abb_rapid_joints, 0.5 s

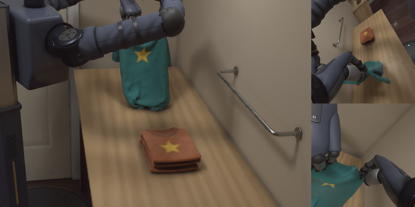R joints 115 41 -102 94 104 -50 10, 591 -94 331, 5 10 -99, 72 69 11, 0, tips 15 41 124, 22 51 126, 4 50 126, -12 47 121, -28 49 109. L joints 92 21 -65 94 106 -86 -24, 454 -20 331, 5 10 -99, 17 98 10, 0, tips 15 -37 125, 22 -50 126, 5 -51 126, -13 -47 121, -28 -49 110. Torso joints 662. Camera -617 -1355 864, 62 64 -46, 75 -66 7
T_ROB_R: MoveAbsJ [115.1,41.1,-102.5,94.2,104.3,-49.9,10.0], vmax, fine, tool0;
T_ROB_R: g_MoveTo 0.0;
T_ROB_R: Set_thumb [15.0,40.5,123.8];
T_ROB_R: Set_index [21.8,51.3,125.5];
T_ROB_R: Set_middle [3.7,49.8,126.1];
T_ROB_R: Set_ring [-12.2,46.9,121.2];
T_ROB_R: Set_little [-27.5,48.8,109.4];
T_ROB_L: MoveAbsJ [92.1,20.8,-65.2,94.2,105.6,-86.3,-23.8], vmax, fine, tool0;
T_ROB_L: g_MoveTo 0.0;
T_ROB_L: Set_thumb [14.7,-37.4,125.4];
T_ROB_L: Set_index [21.6,-50.5,125.7];
T_ROB_L: Set_middle [5.4,-50.7,125.5];
T_ROB_L: Set_ring [-12.6,-46.7,121.2];
T_ROB_L: Set_little [-27.8,-49.5,109.6];
Set_torso [662.4];

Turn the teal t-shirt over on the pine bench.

T_ROB_R: Set_thumb [21.6,82.4,97.8];
T_ROB_R: Set_index [18.5,27.7,113.1];
T_ROB_R: Set_middle [5.4,35.0,117.3];
T_ROB_R: Set_ring [-12.2,46.7,121.1];
T_ROB_R: Set_little [-27.7,49.2,109.3];
T_ROB_L: Set_thumb [22.0,-85.6,95.9];
T_ROB_L: Set_index [17.8,-24.0,111.4];
T_ROB_L: Set_middle [4.9,-37.2,117.6];
T_ROB_L: Set_ring [-12.6,-46.5,121.1];
T_ROB_L: Set_little [-27.8,-50.3,109.6];
